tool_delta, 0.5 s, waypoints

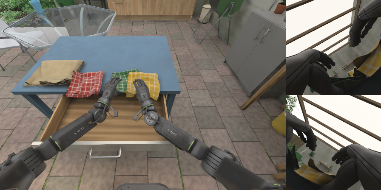R -38 502 471, -34 41 85, -15 -91 38, 62, tips 13 1 105, 17 75 105, 3 75 105, -11 78 102, -23 77 91. L -133 506 492, 34 41 85, -15 91 -38, 57, tips 13 -4 104, 17 -74 105, 4 -75 105, -11 -74 102, -23 -75 92. Base. Head 0 50. Camera 1338, 0 77 64, 100 0 0

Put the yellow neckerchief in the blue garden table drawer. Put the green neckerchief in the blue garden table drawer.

R499492501501500499482t500509500i500489500m500490500r500491500l500490501 L500507501499500500483t500492500i500510500m500510500r500510500l500504500 B500500500 E499500
